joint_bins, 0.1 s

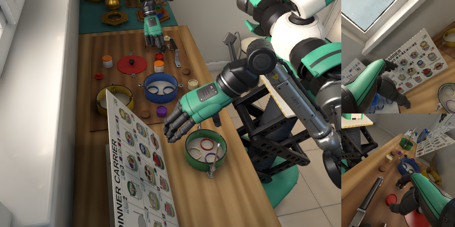R joints 93 70 -83 84 125 -89 -73, 469 -332 87, -16 -1 -99, 0 100 -1, 53, tips 15 13 124, 23 81 126, 6 81 125, -9 41 66, -21 39 60. L joints 95 69 -45 106 78 -98 30, 505 334 315, 0 0 -100, -100 0 0, 96, tips 15 12 123, 21 -106 124, 4 -106 125, -13 -107 122, -28 -104 102. Torso joints 199. Base. Camera 646 716 802, -15 -66 -74, -98 19 2

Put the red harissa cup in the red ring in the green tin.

125 125 127 123 127 130 124 139 128 128 128 128 128 128 128 128 128 128 128 128 128 128 128 128 128 128 128 128 128 128 255 128 128 128 128 128 128 128 128 128 128 128 128 128 128 128 128 128 128 128
